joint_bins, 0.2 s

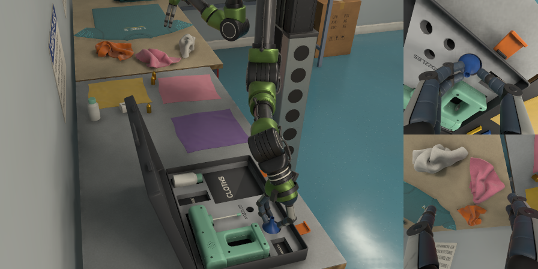R joints 48 -12 133 -38 -81 -120, 278 -548 244, 18 -29 -94, 36 91 -21, 126, tips 0 -75 146, 12 74 147, -12 74 147. L joints 73 13 79 -29 -70 -123, 191 710 56, 5 -5 -100, -57 82 -7, 23, tips 0 20 145, 12 -20 147, -12 -19 147. Torso joints 726. Base. Camera 563 1454 884, -18 -81 -56, -98 22 0

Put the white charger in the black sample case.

128 128 128 128 128 128 255 128 128 128 128 128 128 128 128 128 128 128 130 128 126 127 86 128 139 128 128 118 128 128 117 128 128 128 128 128
